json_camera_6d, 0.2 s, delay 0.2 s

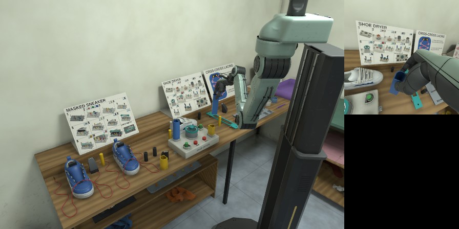R 311 -135 1640, -33 84 43, -6 -47 88, 19, tips 20 29 148, 21 80 150, 8 53 76, -14 51 68. Base. Camera 952, -1 -88 -47
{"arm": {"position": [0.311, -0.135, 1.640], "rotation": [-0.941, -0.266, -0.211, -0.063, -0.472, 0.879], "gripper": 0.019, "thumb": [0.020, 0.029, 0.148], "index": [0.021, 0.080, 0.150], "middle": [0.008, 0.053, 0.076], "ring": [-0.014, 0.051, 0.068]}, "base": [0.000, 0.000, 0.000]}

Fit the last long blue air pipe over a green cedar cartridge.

{"arm": {"position": [0.279, -0.173, 1.599], "rotation": [-0.918, -0.395, 0.036, 0.231, -0.460, 0.858], "gripper": 0.003, "thumb": [0.021, 0.048, 0.144], "index": [0.023, 0.062, 0.145], "middle": [0.008, 0.053, 0.076], "ring": [-0.013, 0.051, 0.067]}, "base": [0.000, 0.000, 0.000]}
